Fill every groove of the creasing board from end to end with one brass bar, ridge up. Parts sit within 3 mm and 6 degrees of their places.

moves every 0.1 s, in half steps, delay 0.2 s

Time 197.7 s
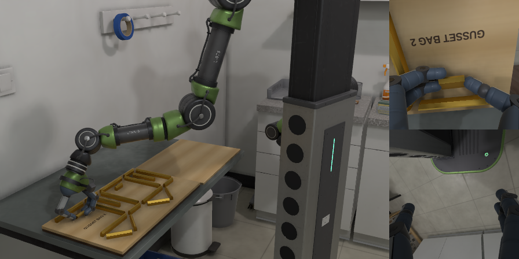C518 R605689648519596480434528570126t500425646i512574647m488574647e628585623 L410662531506600497438501421027t500522628i512481629m488475630e499588567

L506470497501498499500
L510476496503498497500
L511486494500498492500
L513492493497498486500
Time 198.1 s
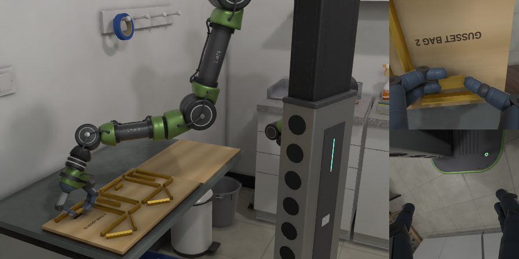C518 R605688648519596480434528570126t500425646i512574647m488574647e628585623 L410658531506600497438502421027t500522628i512481629m488475630e500589567

L513496493489498475500
L513498493483500466500
L510498493479500459500
L510500496475502455500
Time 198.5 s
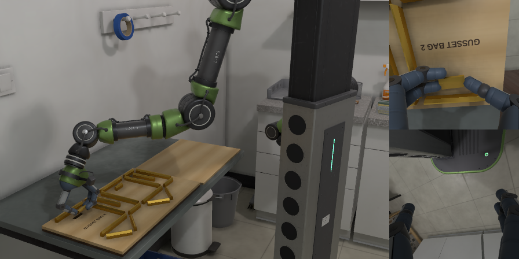C518 R605688647519596480434528570126t500425646i512574647m488574647e628585623 L412657530516599495440505420027t500522628i512481629m488475630e496587567

L510500496473502453500
L510500496475502455500
L510504496477502460500
L510506496482502467500
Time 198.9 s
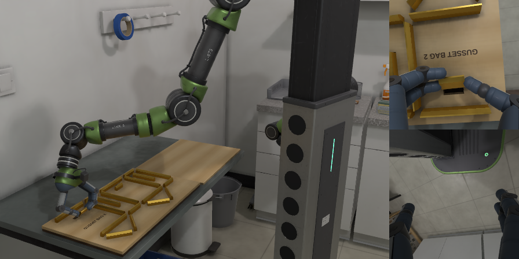C518 R605688647519596480434528570126t500425646i512574647m488574647e628585623 L414657529539590482441509420027t500522628i512481629m488475630e484583567

L508508497487502476500
L507506499493502484500
L504506499
L503506500
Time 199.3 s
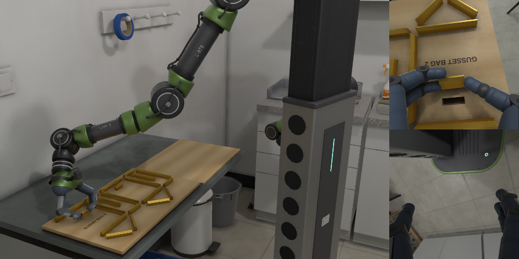C518 R605688648519596480434528570126t500425646i512574647m488574647e628585623 L416658528554579473442512419027t500522628i512481629m488475630e474577567

hold
hold
hold
hold
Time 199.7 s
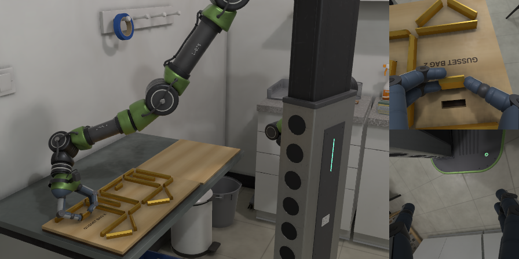C518 R605688648519596480434528570126t500425646i512574647m488574647e628585623 L416659528556578472442513420027t500522628i512481629m488475630e472576567

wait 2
L504500499
hold
Lt500495498i500501500m500508498
hold
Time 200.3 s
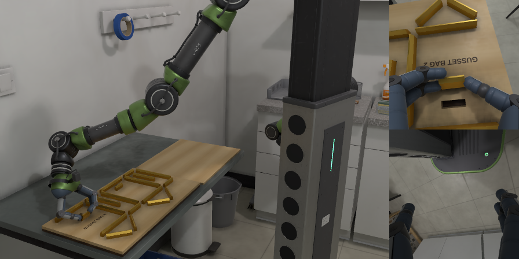C518 R605688648519596480434528570126t500425646i512574647m488574647e628585623 L416660528556578472442513420027t500522628i512481629m488475630e472576567

hold
L503500500t500496498m500507498
L503502500
L501502501t500497499i500499501
L499502501m500506499
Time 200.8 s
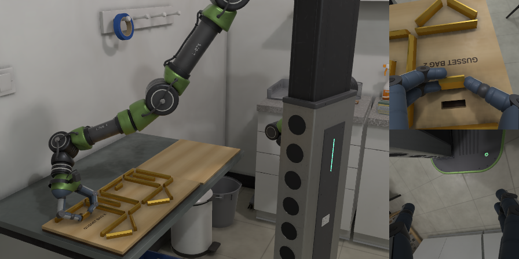C518 R605689648519596480434528570126t500425646i512574647m488574647e628585623 L416660528556578472442513420026t500522628i512482629m488475630e472576567

L496502504
L494504506
L493504504
L493502504t500498499
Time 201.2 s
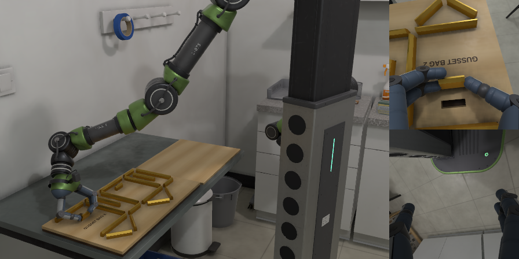C518 R605689648519596480434528570126t500425646i512574647m488574647e628585623 L415660528556578472442513420027t500522628i512481630m488475631e471575567

Lm500506498
L497498503499500501500
hold
hold
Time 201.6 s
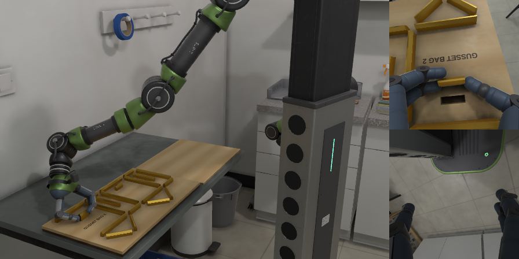C518 R605688648519596480434528570126t500425646i512574647m488574647e628585623 L414660528556578472442513420027t500523629i512481630m488475631e469574567

hold
hold
Lm500504499
Lt500499500m500501500
Lt500501500i500499500m500499500
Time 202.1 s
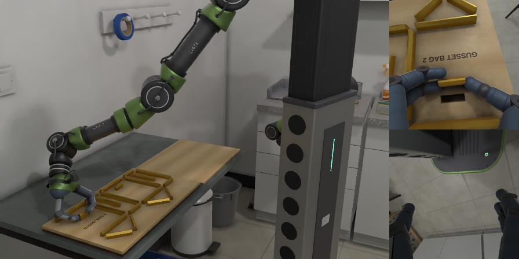C518 R605688648519596480434528570126t500425646i512574647m488574647e628585623 L414660529556578472442512420028t500523629i512481630m488475631e469574567

L503496500t500502500i500498500m500498500
Lt500504500i500496500m500497500
Lt500505500i500495500m500496500
L503492500t500507500i500490500m500494500
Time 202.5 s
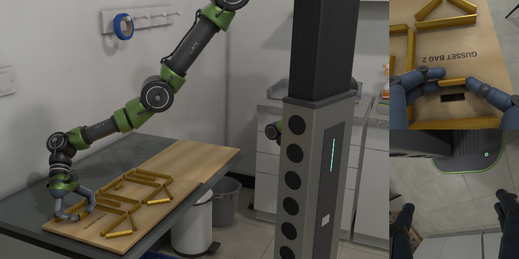C518 R605688648519596480434528570126t500425646i512574647m488574647e628585623 L414660529556578472442512420032t500525629i512479630m488473631e469574567

L504486501i500492501m500497500
L504474501
L503462500t500501501
L503454500
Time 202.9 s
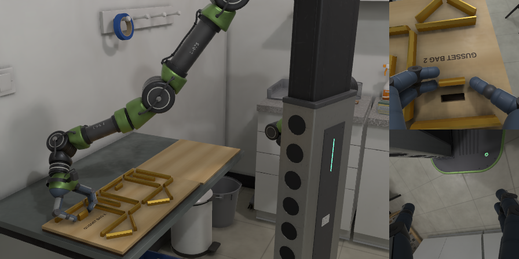C518 R605688648519596480434528570126t500425646i512574647m488574647e628585623 L414658529556578472442512420045t500532629i512470631m488469631e471575567

L503452500i500499500
L503466500
L503480500
hold
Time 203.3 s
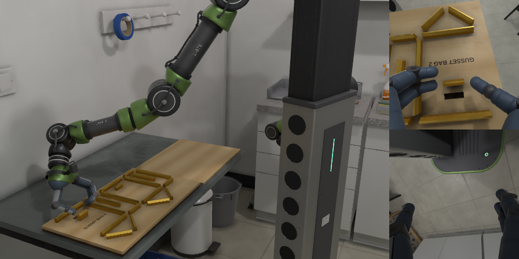C518 R605688648519596480434528570126t500425646i512574647m488574647e628585623 L414652529556578472442512420046t500532630i512469631m488469631e474578568

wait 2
Lt500501500
Lt500506505i500495505m500495505
Lt500520514i500481514m500482513
Lt500533515i500467515m500467515
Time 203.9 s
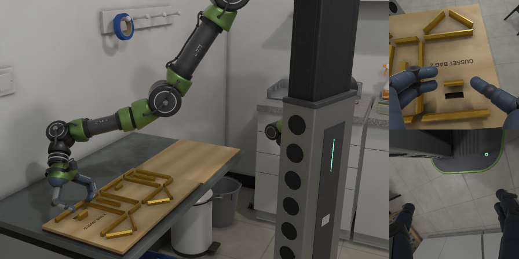C518 R605688648519596480434528570126t500425646i512574647m488574647e628585623 L414651529556578472442512420049t500534631i512468632m488467632e475578568

Lt500532510i500465509m500465509
Li500477503m500477503
Lt500511500i500489500m500489500
Lt500506499
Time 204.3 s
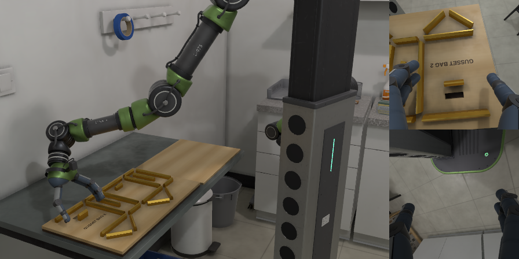C518 R605688648519596480434528570126t500425646i512574647m488574647e628585623 L414651529556578472442512420123t500570646i512429647m488429647e475578568

hold
Lt500496500i500505500m500505500
L503494500t500488500i500512500m500512500
L503490500t500488500i500512500m500511500
L501482499503496503500t500489500i500511500m500511500
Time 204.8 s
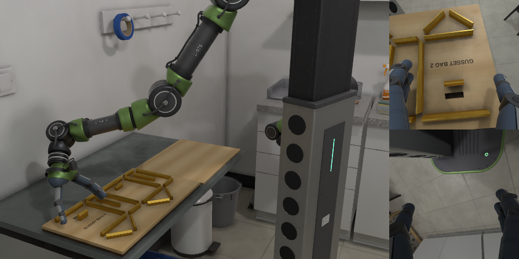C518 R605688648519596480434528570126t500425646i512574647m488574647e628585623 L414651529556578472442512420125t500572646i512429647m488429647e475578568

L501474499504492507500t500489500i500511500m500511500
L503474497507484510500t500489500i500511500m500511500
L503478497508476514500t500489500i500511500m500511500
L503486497510470516500t500489500i500511500m500511500
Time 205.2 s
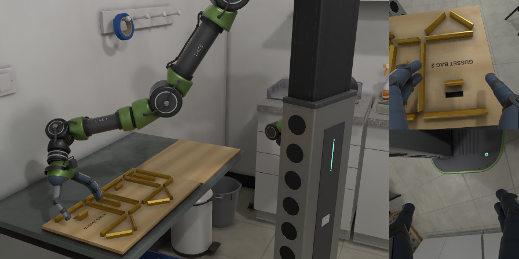C518 R605688648519596480434528570126t500425646i512574647m488574647e628585623 L414648529555580474444512418095t500557646i512445647m488444647e476579567

L501492499508464517500t500489500i500511500m500511500
L501494499507462518500t500489500i500512500m500511500
L501496499507460518500t500489500i500512500m500511500
L503496500506460520500t500488500i500512500m500512500
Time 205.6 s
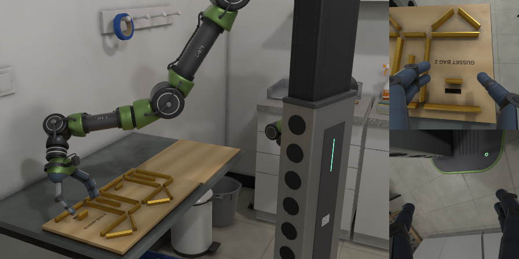C518 R605688647519596480434528570126t500425646i512574647m488574647e628585623 L414647528551585487457512411069t500543646i512458647m488457647e476578565

L504496499506460520500t500488500i500512500m500512500
L504496499506460520500t500487500i500512500m500513500
L504496499503460520500t500487500i500513500m500513500
L504498499503460520500t500497499i500502499m500502499
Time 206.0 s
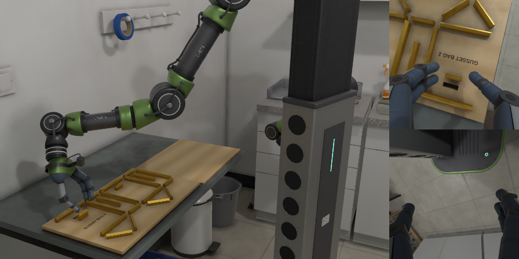C518 R605688647519596480434528570126t500425646i512574647m488574647e628585623 L414647529543590501477512403041t500529646i512472647m488471647e477579563

L503498500500462520500t500491497i500508498m500508498
L503498500500462520500t500496500i500504500m500505500
L504496501500460520500t500491497i500507498m500507498
L504496501499460521500t500483493i500514495m500514495
